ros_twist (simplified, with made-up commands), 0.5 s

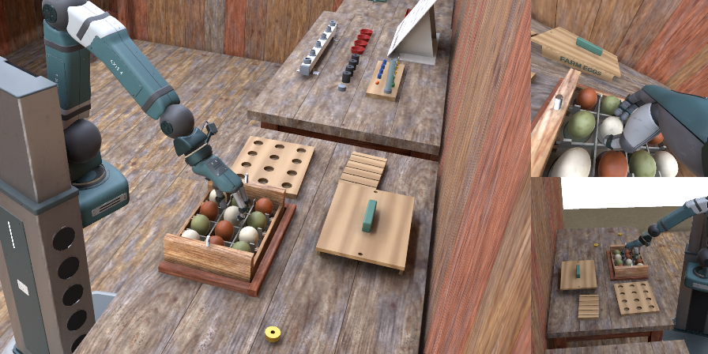R 148 -445 61, 18 -8 -98, -7 -99 7, 42, tips 15 18 124, 21 75 126, 4 75 126. Base. Camera -700 -1158 858, 68 50 -54, 62 -78 6

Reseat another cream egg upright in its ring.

twist: {linear: {x: 0.000, y: -0.002, z: -0.009}, angular: {x: 0.00, y: 0.00, z: 0.00}}
gripper: {position: 0.032}
thumb: {thumb_x: 0.002, thumb_y: 0.010, thumb_z: 0.000}
index: {index_x: 0.000, index_y: -0.013, index_z: 0.000}
middle: {middle_x: 0.000, middle_y: -0.010, middle_z: 0.000}
cmd_vel: {linear: {x: 0.000, y: 0.000}, angular: {z: 0.000}}
